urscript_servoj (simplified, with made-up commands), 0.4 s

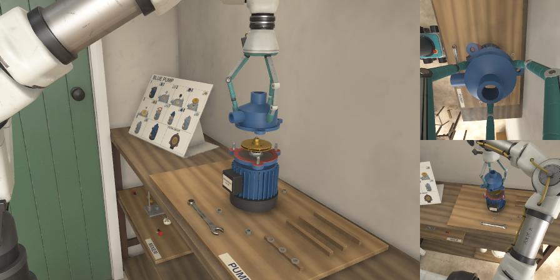R joints 128 18 -111 85 122 -85 91, 632 -45 262, 0 0 -100, 84 -54 0, 93, tips 0 -52 199, 47 26 199, -45 27 200. Torso joints 302. Camera 176 -742 460, 40 86 -31, 91 -42 1
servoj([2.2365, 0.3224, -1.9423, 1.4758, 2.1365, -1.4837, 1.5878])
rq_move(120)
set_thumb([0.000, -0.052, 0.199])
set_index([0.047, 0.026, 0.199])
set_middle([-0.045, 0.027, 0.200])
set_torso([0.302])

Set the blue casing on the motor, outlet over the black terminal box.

servoj([2.2278, 0.3397, -1.9634, 1.5143, 2.1258, -1.4538, 1.5961])
rq_move(142)
set_thumb([0.000, -0.032, 0.197])
set_index([0.018, 0.010, 0.194])
set_middle([-0.019, 0.013, 0.196])
